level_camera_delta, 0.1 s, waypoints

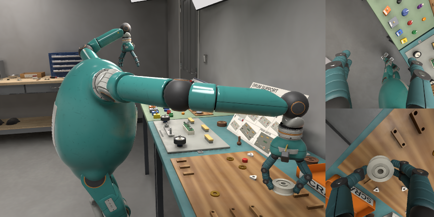R 334 393 650, -2 100 0, -88 -1 47, 48, tips 0 -33 145, 12 32 146, -12 33 146. L -232 120 1758, 4 100 3, 87 -2 -50, 126, tips 0 75 145, 12 -74 147, -12 -74 147. Base. Camera 469, -1 24 97, 100 2 0

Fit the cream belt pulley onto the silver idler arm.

R431474638501501500486t500527491i500478494m500477494 L500500500 B500500500
